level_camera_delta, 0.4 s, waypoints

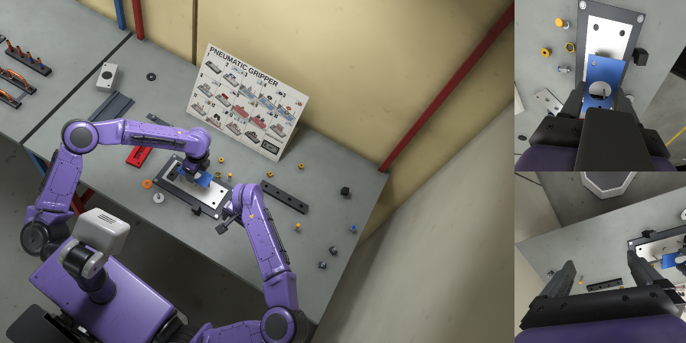R 122 1305 481, 0 100 0, -81 0 58, 94. L -26 1428 715, -1 100 0, -50 0 -87, 55. Base. Camera 1547, 12 88 45, 99 -13 0

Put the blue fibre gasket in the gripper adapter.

R500500500 L500506499500499500490
